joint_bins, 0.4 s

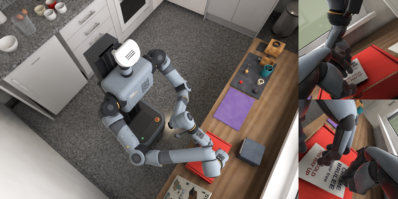R joints 66 30 -35 70 79 -77 -45, 699 -44 91, 18 -2 -98, 13 99 0, 0, tips 14 40 122, 23 46 123, 6 50 124, -13 52 121. L joints 42 13 -44 107 -4 -89 62, 603 -46 103, 32 -13 -94, -95 -4 -32, 24, tips 17 -25 123, 25 -66 125, 6 -66 124, -14 -66 121. Torso joints 533. Base. Camera 536 -339 1175, -31 30 -90, 79 61 -6

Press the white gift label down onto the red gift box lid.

128 128 128 127 128 128 128 0 128 128 128 128 127 127 128 128 128 128 128 128 127 129 136 137 152 117 132 60 128 127 128 128 128 128 128 128 128 128 128 128 128 128 128 128
